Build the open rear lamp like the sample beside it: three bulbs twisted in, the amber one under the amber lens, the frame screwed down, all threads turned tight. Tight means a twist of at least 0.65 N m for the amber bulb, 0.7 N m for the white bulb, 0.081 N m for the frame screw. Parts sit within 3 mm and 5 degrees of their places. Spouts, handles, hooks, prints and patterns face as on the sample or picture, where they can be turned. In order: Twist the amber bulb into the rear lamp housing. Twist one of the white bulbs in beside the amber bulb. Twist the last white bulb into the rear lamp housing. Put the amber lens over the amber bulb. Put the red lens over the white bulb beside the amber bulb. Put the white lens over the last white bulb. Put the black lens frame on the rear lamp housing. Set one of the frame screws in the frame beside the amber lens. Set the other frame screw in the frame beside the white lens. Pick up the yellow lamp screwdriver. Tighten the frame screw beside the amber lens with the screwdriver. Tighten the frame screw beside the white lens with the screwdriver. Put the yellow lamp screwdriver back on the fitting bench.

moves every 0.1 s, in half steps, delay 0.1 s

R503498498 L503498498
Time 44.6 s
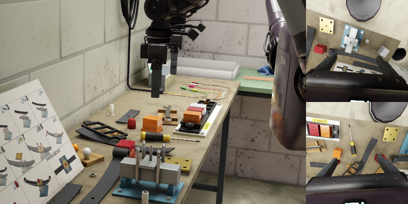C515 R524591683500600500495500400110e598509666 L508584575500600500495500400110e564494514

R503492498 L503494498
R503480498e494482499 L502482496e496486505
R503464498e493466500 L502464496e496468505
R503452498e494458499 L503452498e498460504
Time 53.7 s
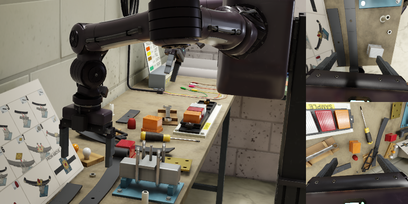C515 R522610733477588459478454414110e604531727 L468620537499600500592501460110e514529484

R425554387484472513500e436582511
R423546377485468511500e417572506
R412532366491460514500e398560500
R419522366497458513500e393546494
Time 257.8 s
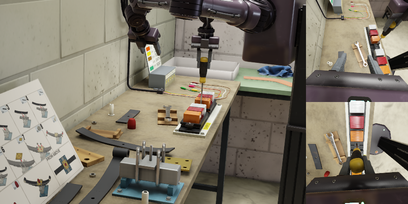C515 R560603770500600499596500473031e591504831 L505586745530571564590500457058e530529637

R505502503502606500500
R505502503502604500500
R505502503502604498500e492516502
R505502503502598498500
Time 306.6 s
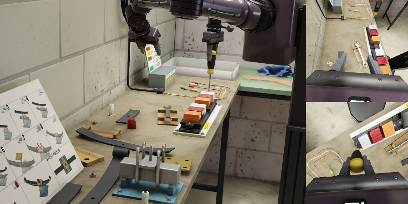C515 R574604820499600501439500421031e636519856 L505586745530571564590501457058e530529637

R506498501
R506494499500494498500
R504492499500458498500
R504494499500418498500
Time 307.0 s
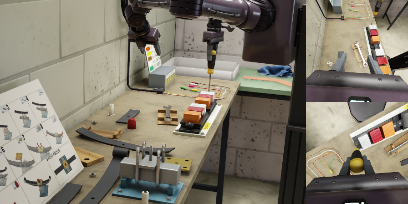C515 R574603820499600500444500417031e637520856 L505586745530571564590500457058e530529637

R504498499500400498500e493490497
R502498500500396500500
R502498500500396500500
R502500500502398500500e491492498
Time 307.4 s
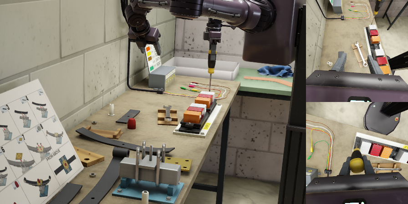C515 R574603820500600500516500401031e637519856 L505586745530571564590501457058e530529637

R502498500500398500500
R502498500500396500500
R502500500500396500500e493492497
R502500500500396500500
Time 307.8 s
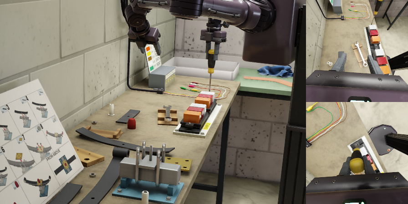C515 R574603821500600500581500442031e637518856 L505586745530571564590500457058e530529637

R502498500500396502500e497492496
R502498500500396502500
R502498500500396500500
R502500500500396500500e495492497
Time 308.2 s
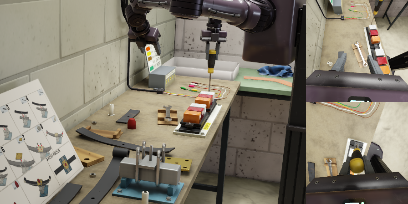C515 R574603821500600500598500518031e637516855 L505586745530571564590501457058e530529637

R502498498500396500500
R502498498500398500500
R502500500500398500500e495492497
R502500500500396500500
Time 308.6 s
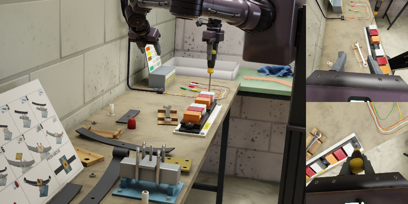C515 R574603820500600500557500582031e636515855 L505586745530571564590500457058e530529637

R504498499500396500500
R504496499500396500500e497492496
R502498500500396500500
R502498500500396500500
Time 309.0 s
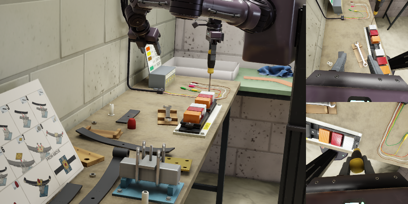C515 R574603821500600501481499598031e637514854 L505586745530571564590501457058e530529637

R502498500498398500500e495492495
R502498500500404500500
R502500500500440500500
R504504499
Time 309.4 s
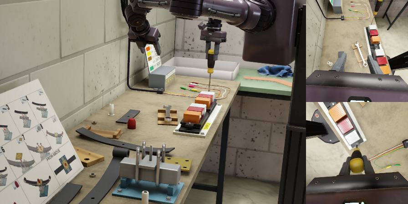C515 R574603821500600500420499561031e637513854 L505586745530571564590501457058e530529637

R502506500500498500500
R504506499500506500500
R504504499500546498500
R504504499500588498500e492502502
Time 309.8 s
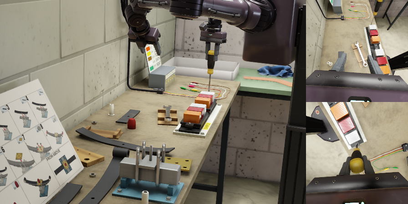C515 R574604821499600500422499563031e637513854 L505586745530571564590501457058e530529637

R504504499500606500500
R504504499500610500500
R504504499500612500500e494504501
R504504499500612500500
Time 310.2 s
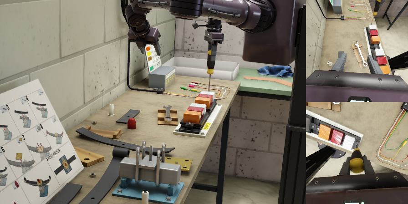C515 R574604820500600500489500599031e636515855 L505586745530571564590501457058e530529637

R504504499500610500500
R504504501500610500500e494504501
R504504501500612500500
R504504501500612500500
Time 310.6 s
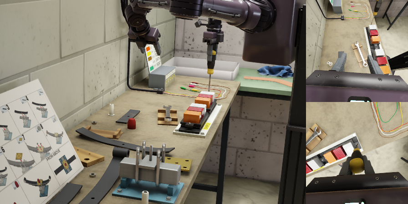C515 R574604820500600500557500582031e636516855 L505586745530571564590501457058e530529637

R504504501500612500500e492504500
R502504502500604498500
R502502500500566498500
R504502499
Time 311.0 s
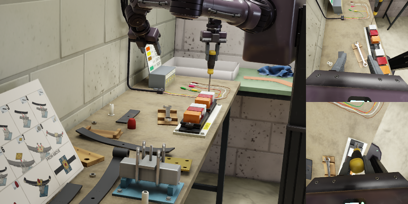C515 R574604820500600500600500509031e637517855 L505586745530571564590501457058e530529637

hold
hold
R504502501500534500500
R504502501500560500500
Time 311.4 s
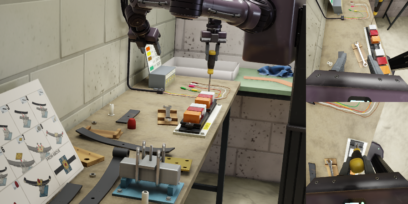C515 R574604820499600500600501502031e637517855 L505586745530571564590501457058e530529637

R504502499500544498500
hold
hold
hold
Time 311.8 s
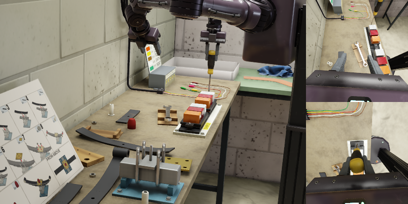C515 R574604820499600500597500477031e637518856 L505586745530571564590501457058e530529637

R504502499502534500500e491492498
R504502501500560500500
R504502501500542498500
R504502501500516498500
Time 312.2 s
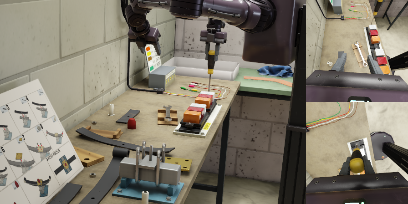C515 R574604820499600500589501454031e637518856 L505586745530571564590501457058e530529637

hold
hold
R504504499
R504504497502510498500
R504506499502546498500
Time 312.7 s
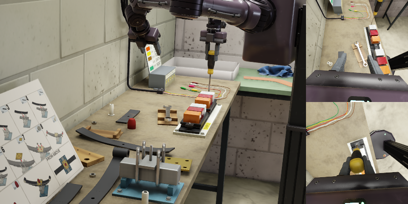C515 R574604820499600500587500451031e637518856 L505586745530571564590501457058e530529637

R504506499500584498500e494500501
R504506501500602500500
R506506499500596500500
R504506501500562498500
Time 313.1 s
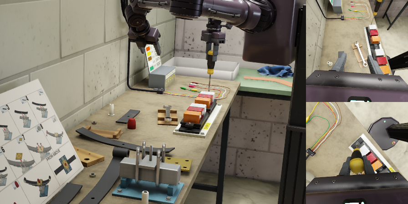C515 R574604820499600500552501414031e636518856 L505586745530571564590501457058e530529637

hold
R504504499500506498500
R506504499
R506504499500508500500
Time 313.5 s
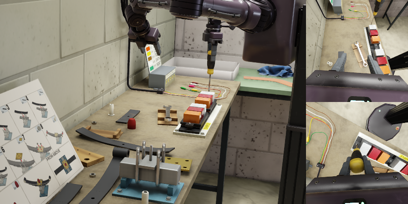C515 R574604820500600500527500404031e636519856 L505586745530571564590501457058e530529637

R506504501500534498500
R504504501500556498500e494498501
R504504499500542498500
hold
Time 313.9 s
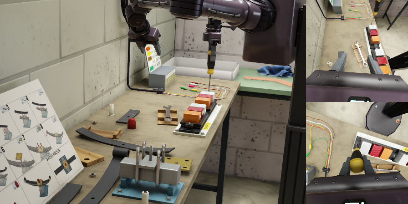C515 R574604820499600500506500400031e636519856 L505586745530571564590501457058e530529637

hold
hold
R506504501500534498500
R506504501500560498500
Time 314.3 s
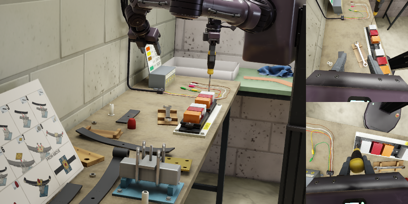C515 R574604820500600501500501400031e636519856 L505586745530571564590501457058e530529637

R506504499500544498500
hold
hold
hold
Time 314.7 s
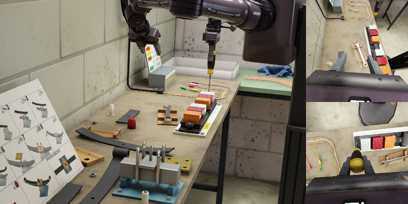C515 R574604820499600501473500404031e636520856 L505586745530571564590501457058e530529637

R506504499498534498500e496496499
R506504499498560498500
R504504499500544498500
hold
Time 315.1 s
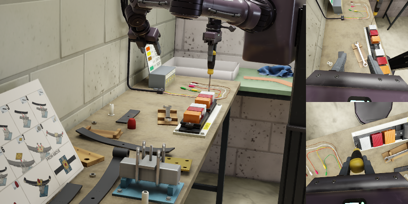C515 R574604820499600501453500412031e636519856 L505586745530571564590501457058e530529637

hold
hold
R506498499
R506494499498496498500
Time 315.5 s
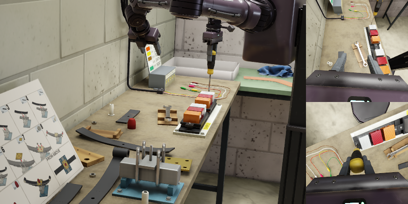C515 R574604820499600501447500415031e636519856 L505586745530571564590501457058e530529637

R506492499498458498500
R504494499500416498500e495490497
R502498500500398498500
R502498500500394500500
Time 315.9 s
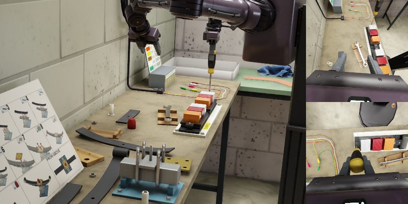C515 R574603820500600500487500401031e637519856 L506586745530571564590501457058e530529637

R502498500500394500500e496492499
R502498500500394500500
R502498500500394500500
R504500499500402500500e495492497
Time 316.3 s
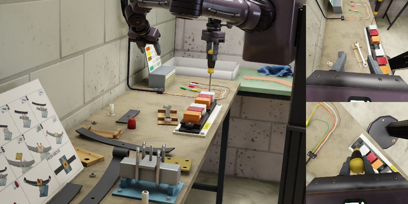C515 R574603820500600500563499422031e636518856 L505586745530571564590501457058e530529637

R504502499500438502500
R504504499
R502506500
R500508500502506500500
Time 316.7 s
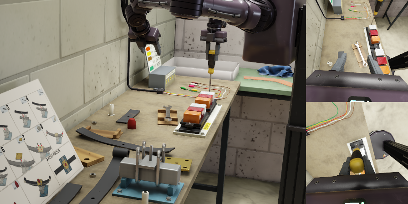C515 R574603820500600500587500451031e637518855 L506586745530571564590501457058e530529637

R500510500502538500500
R502510502500566500500
R502510502500550502500
hold
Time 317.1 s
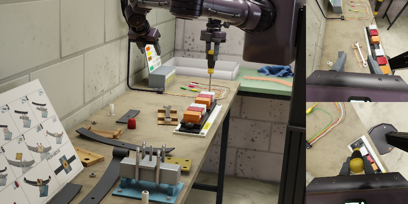C515 R574603820500600500569500428031e636518856 L505586745530571564590501457058e530529637

hold
R504508501500502500500
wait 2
R504504501
R504498501
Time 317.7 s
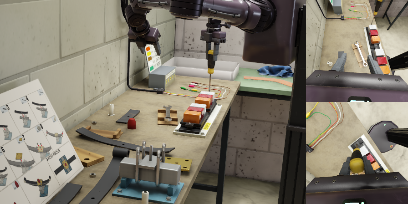C515 R574603820500600500567500425031e636518856 L505586745530571564590501457058e530529637

R502494502
R500492500
R500498500
R502504500
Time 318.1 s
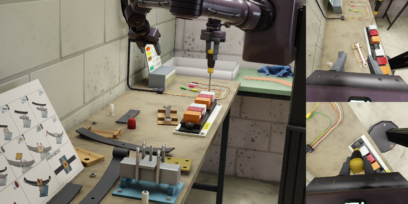C515 R574603821500600500566500425031e636518856 L505586745530571564590500457058e530529637

R502508498
R502508500
hold
hold
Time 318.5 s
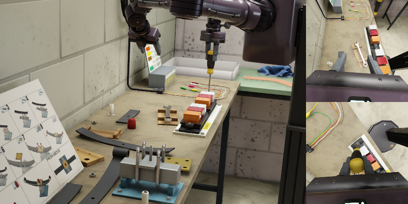C515 R573604820500600500566500425031e636518856 L505586745530571564590501457058e530529637

hold
R502506500500462500500e493492497
R504506499500434500500
R504506499500476500500
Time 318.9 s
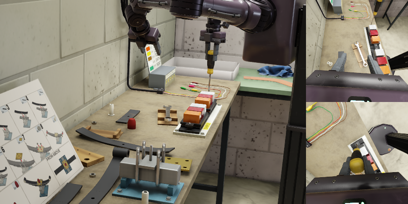C515 R573604820500600500579500439031e636518856 L505586745530571564590501457058e530529637

R504506501500536500500
R502504502500564500500
R502504502500566500500e494500499
R504504499500542500500
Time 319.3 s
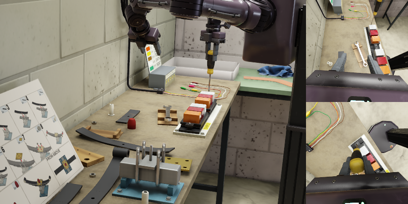C515 R573604820500600500563500422031e636518856 L505586745530571564590501457058e530529637

R504504499500518500500
hold
hold
R504504499500544500500
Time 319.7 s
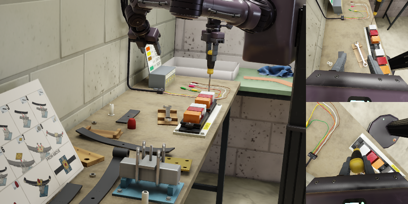C515 R573604820500600500553500415031e636518856 L505586745530571564590501457058e530529637

R504504499500580500500
R504504499500560500500
R504504499500524500500
hold
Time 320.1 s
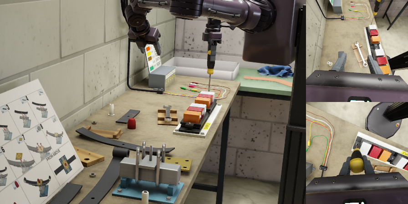C515 R574604820500600500519500402031e636519856 L505586745530571564590501457058e530529637

hold
R502504502500546500500e496496499
R502504502500582500500
R504504499500560500500
